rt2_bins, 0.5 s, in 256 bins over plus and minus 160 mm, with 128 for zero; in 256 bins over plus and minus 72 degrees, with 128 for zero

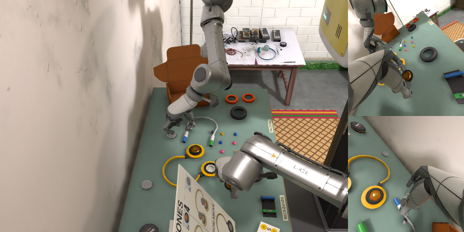R 587 55 57, 0 -1 -100, 95 30 0, 25, tips 15 22 122, 17 79 123, 7 47 80, -11 44 71. L 429 289 51, 0 -1 -100, -21 98 0, 20, tips 15 -25 122, 18 -75 123, 7 -47 72, -11 -44 64. Camera 528 898 887, 7 -74 -67, -100 -3 -6

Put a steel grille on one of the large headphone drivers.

0 150 105 115 128 128 147 198 128 129 128 128 127 128 127 128 128 128 128 129 176 73 128 129 128 153 241 128 128 128 128 128 128 128 127 125 128 127 125
